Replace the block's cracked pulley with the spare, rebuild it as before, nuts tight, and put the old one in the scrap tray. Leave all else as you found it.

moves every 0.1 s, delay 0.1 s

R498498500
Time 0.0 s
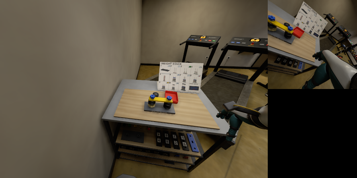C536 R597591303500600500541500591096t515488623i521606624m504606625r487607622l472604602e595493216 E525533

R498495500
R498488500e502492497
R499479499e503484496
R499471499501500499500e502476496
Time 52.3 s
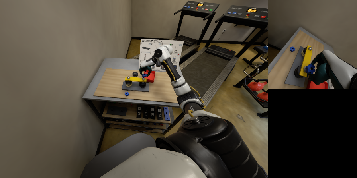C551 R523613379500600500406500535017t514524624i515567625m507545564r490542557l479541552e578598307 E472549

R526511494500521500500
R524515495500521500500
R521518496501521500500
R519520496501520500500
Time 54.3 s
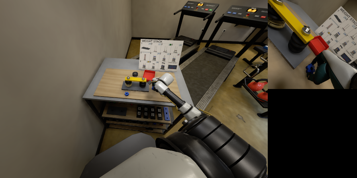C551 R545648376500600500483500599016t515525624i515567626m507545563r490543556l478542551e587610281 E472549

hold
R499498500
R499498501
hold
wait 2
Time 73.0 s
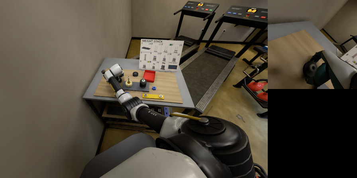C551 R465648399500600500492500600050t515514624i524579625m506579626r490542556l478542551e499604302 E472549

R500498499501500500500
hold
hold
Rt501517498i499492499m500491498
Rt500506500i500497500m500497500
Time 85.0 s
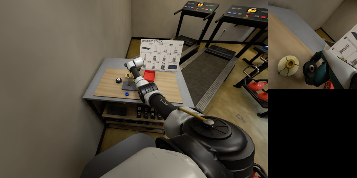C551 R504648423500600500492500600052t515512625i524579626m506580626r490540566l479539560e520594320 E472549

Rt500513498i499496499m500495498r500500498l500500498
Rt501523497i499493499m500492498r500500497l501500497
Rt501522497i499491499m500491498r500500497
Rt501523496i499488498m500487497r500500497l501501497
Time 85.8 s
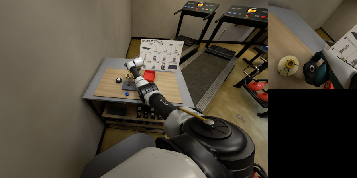C551 R504646423500600500492500600050t515514624i524578625m506579625r490540561l479539555e520596319 E472549

R491460476r500501497l500501498
R488458467
R485459460
R483460456r500501499l500501499
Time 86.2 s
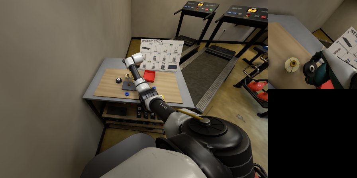C551 R501631413500600501492499600050t515514624i524578625m506579625r490541558l479540553e520604312 E472549

R482462453499501500500
R481465452
R481470451r500501499l500501499
R482478454
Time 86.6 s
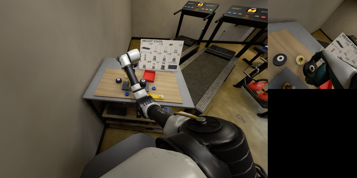C551 R494617396500600501493499600050t515514624i524578625m506579625r490541557l478541552e514610304 E472549

R486492463
R491503476
R496505489
hold
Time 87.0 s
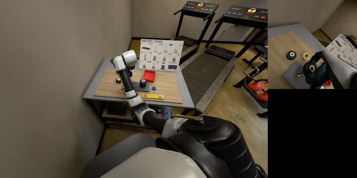C551 R490615383500600500493500600050t515514624i524578625m506579625r490542556l478542551e510614298 E472549

hold
hold
hold
R499499498
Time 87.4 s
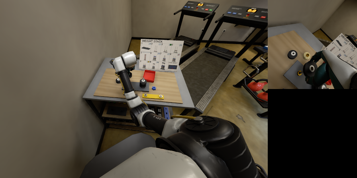C551 R489616383500600500493500600050t515514624i524578625m506579625r490542556l478542551e510614298 E472549

R499501498
R499503498
R499503498
R499504499
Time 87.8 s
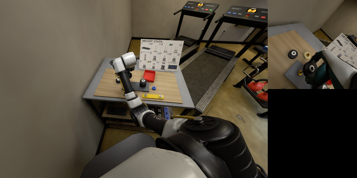C551 R489617383500600500493500600050t515514624i524578625m506579625r490542556l478542551e510614297 E472549

R499504499
hold
R500500498
hold
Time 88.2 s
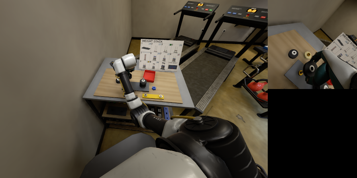C551 R489619383500600500493500600050t515514624i524578625m506579625r490542556l478542551e510615296 E472549

hold
hold
R499508499
R499519499
R500528498
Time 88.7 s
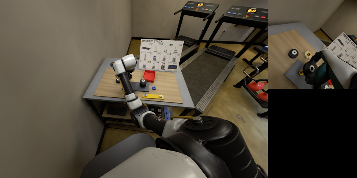C551 R489623383500600500493500600050t515514624i524578625m506579625r490542556l478542551e511616295 E472549

R500529498
R500530498
R499529499
R499524499
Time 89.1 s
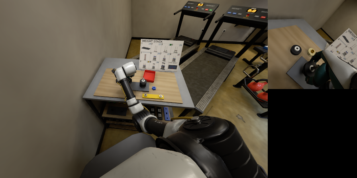C551 R489635383500600499493501600050t515514624i524578625m506579625r490542556l478542551e513620290 E472549

R500518499t503523496r499501499
R500509498
hold
hold
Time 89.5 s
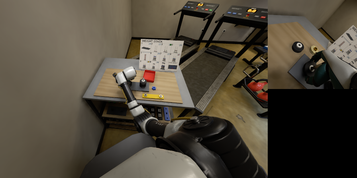C551 R489641383500600500493500600050t516514625i524578625m506578625r490543556l478542551e515621289 E472549

hold
Rt500512499i500495500m500494499
Rt500499500i500499500m500499500
Rt500498500i500502500m500502500
R499498499t500496500i500504500m500504500
Rt500491500i500511500m500510500r500499502l500499501
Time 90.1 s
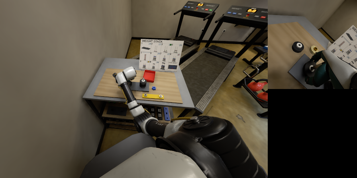C551 R489640383500600500493500600054t516511625i524580625m506580625r490543556l478542551e514621288 E472549

Rt500491500m500510500r501497503l501498505
Rt500495500m500506500r500498506l500499503
Rr500499504l501498506
hold
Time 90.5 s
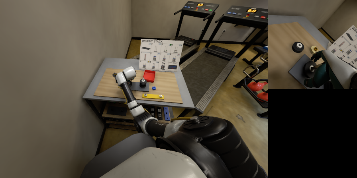C551 R489640383500600500493500600072t516503625i524590626m506590625r490540560l478540554e515621289 E472549

Rr500500502
R500491498r500500502l500500502
R500479498r500500502
R499467499r500500502
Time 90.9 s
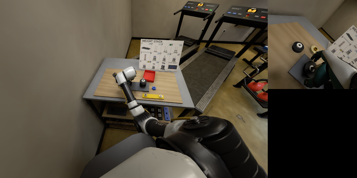C551 R489639383500600500493500600071t516504625i524590625m506590625r490540563l478539559e514621289 E472549

R499461499r500500502l501500501
R499459499t499500500r500500502
R500459499
R500463501r500500501
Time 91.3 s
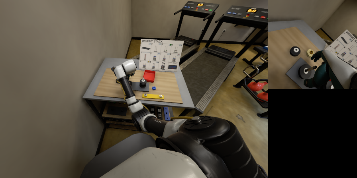C551 R489624383500600500493500600071t515504625i524590625m506590625r490540565l479539560e511616295 E472549

R499470506
R498481518
R496491534
R495504545
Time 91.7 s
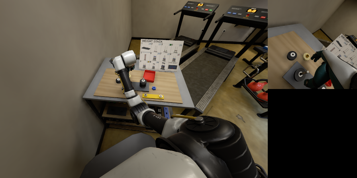C551 R489614388500600500493500600071t515503625i524590625m506590625r490540566l479539560e510610303 E472549

R495513550
R496523548
R496531542
R497535531
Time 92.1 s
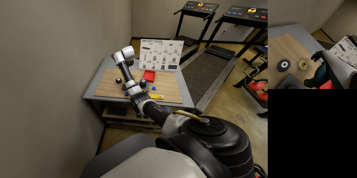C551 R487621407500600499493501600071t515504625i524590625m506590625r490540566l479539560e510599313 E472549

R498533518
R498524507
hold
R499502498
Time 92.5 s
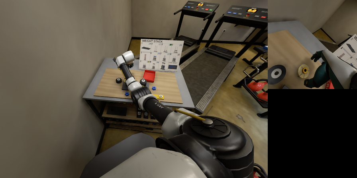C551 R486633414500600499493501600071t515504625i524590625m506590625r490540566l479539560e510597314 E472549

hold
hold
R500503499t500505500i499494500m500494500
R500508499t500511500i499488500m500488500
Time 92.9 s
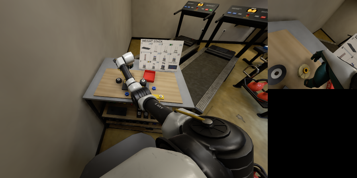C551 R486633415500600500493500600071t515504625i524590625m506590625r490540566l479539560e510598314 E472549

R500510499i500488500m500488500
R500509499501499500500t500510500i500489500m500489500
R499509498t500509500i500495500m500495500
R500509498t500499500i500499500m500499500
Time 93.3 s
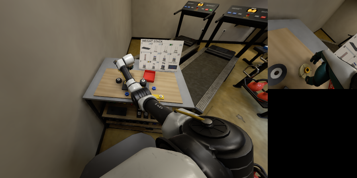C551 R486638415500600500493500600045t515516625i524576626m506575626r490540566l479539560e511599314 E472549

R499507498t501506499i500495499m500495499r500500499l500500499
R500507499t500502499i500498499m500498499r500500501
R499507498t501511498i500494499m500494498r500500498l500500498
R500506499t500503500i500499500m500499500r500500501l501500500
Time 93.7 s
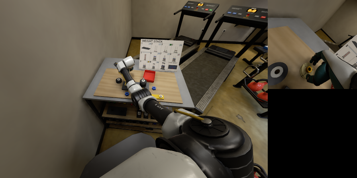C551 R486642415500600500492500600036t515521624i524572625m506572625r490540566l479539559e511599313 E472549

R500503499t500508499i500496500m500496500r500500498l500500499
Rt499496501i500503501m500503501r500500501l500500501
R499498498
hold
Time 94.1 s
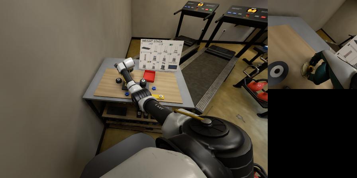C551 R486644415500600500492500600031t515525624i524571625m506570625r490540565l478539559e511599313 E472549

hold
hold
Rt500506500i500494500m500495500
Rt501512500i500488500m500489500
Rm500489500
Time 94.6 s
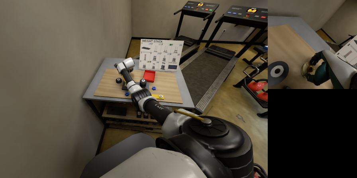C551 R486644415500600500492500600032t515524624i524570626m506570625r490540566l478539559e511599313 E472549

Rt501504499i500498499m500499499
Rt500508498i499497499m500498499r500500497l501500498
Rt501511496i499496498m500496498
Rt500510498i499494499r500500497l501500497
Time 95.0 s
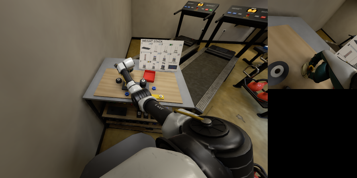C551 R486644415500600500492500600018t515532624i523564625m506565625r490540564l479539558e511599313 E472549

Rr500500497l501500497
R500495499m500495498r500500497
R500484498i500494498m500494498r500500497l500500498
R500470496t501509497r500500497l500500498
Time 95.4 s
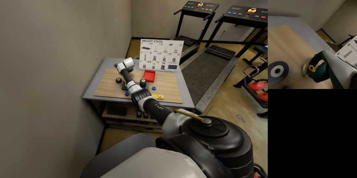C551 R486643415500600500492500600016t515532624i523563625m506564625r490540561l479539555e511599313 E472549

R501457488
R502451478t501510497i499496499r500501497l500501498
R503452465
R503459456499500500500
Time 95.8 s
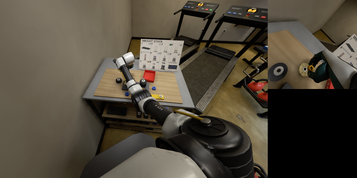C551 R487627409500600501492499600016t515532624i524562625m506564625r490540558l479540553e511603310 E472549

R504469448r499501499l500501499
R505478447
R504490453
R503497463t502510497r500502499l500501499
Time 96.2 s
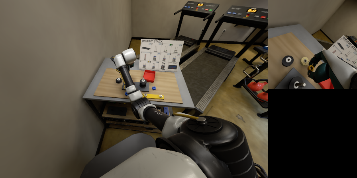C551 R489616390500600501493499600016t515532624i524562625m506564625r490541557l478541552e511612301 E472549

R502501479
hold
hold
hold
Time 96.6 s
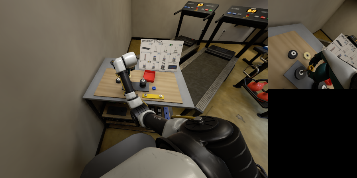C551 R490616383500600500492500600016t516532624i524562625m506564625r490543556l478542551e510614298 E472549

hold
R499498497
R498500496
R498502496
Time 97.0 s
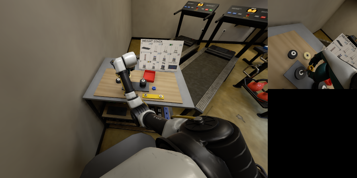C551 R490617383500600500492500600016t516532624i524562625m506564625r490543556l478542551e510614297 E472549

R499504497
R500504498
R500504499
R499503499
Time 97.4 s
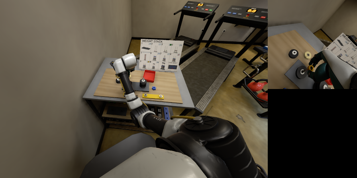C551 R489619382500600500492500600016t516532624i524562625m506564625r490543556l478542551e510615296 E472549

hold
hold
hold
R500510498
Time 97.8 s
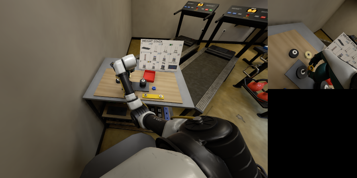C551 R489620383500600500492500600016t516532624i524562625m506564625r490543556l478542551e510616296 E472549

R500521498
R500530498
R499530499
R499527499
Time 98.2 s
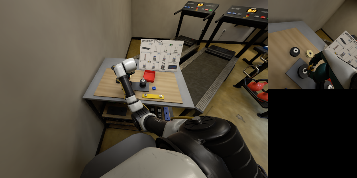C551 R489629382500600500492500600016t516532624i524562625m506564625r490543556l478542551e513619292 E472549

R499520499t500509498
R500511498
hold
hold
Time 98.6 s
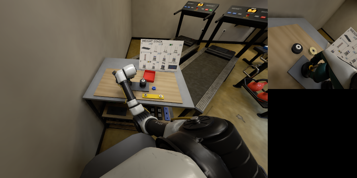C551 R489636382500600500492500600016t515532624i524562625m506564625r490543556l478542551e514621289 E472549

R499498499
hold
Rt500505499i500498500m500497499
Rt501500500i500501500m500499500
Rt500498500i500502500m500502500
Rt500496500i500504500m500504500
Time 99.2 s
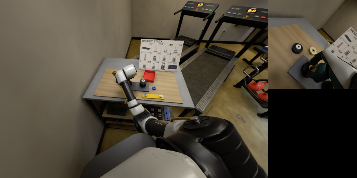C551 R489636383500600500492500600018t515531624i524563625m506564625r490543556l478542551e514621290 E472549

Rt500489500i500511500m500511500r500499502l500499501
Rt500478500i500521500m500523500r500497503l501497503
Rt500477500i500522500m500521500r500499505l500499504
Rm500514500r500499503l501499503
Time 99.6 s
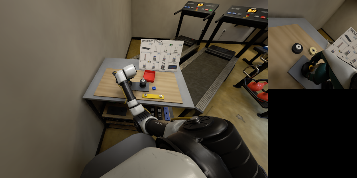C551 R489636383500600500492500600049t515516625i524579626m506581625r490541558l478540553e514621290 E472549

Ri500507500r500500502l501500506
Rr500501504
Rr500501504
hold
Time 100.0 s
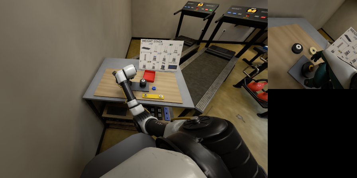C551 R489636383500600500492500600071t515504624i524589626m506589625r490541563l479539559e514621290 E472549

Rr500500502
Rr500499501
R500491498
R500479498r500499501
R499467499
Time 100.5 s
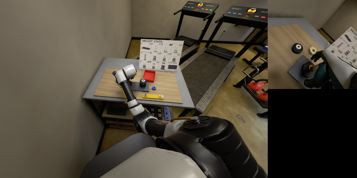C551 R489635382500600500492500600071t515504624i524590626m506589625r490541565l479540559e514620290 E472549

R499461499
R499461499
R499465499
R493477503
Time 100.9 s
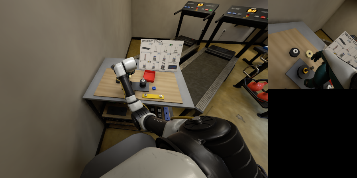C551 R489621383500600500492500600071t515504624i524590626m506589625r490540566l479540559e510615296 E472549

R484497510
R473515517
R466525522
R462529524
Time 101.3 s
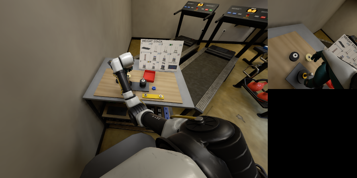C551 R482621388500600499492501600071t515504624i524590626m506589625r490540566l479540559e505611298 E472549

R462532525
R466529522
R473524518
R482515511
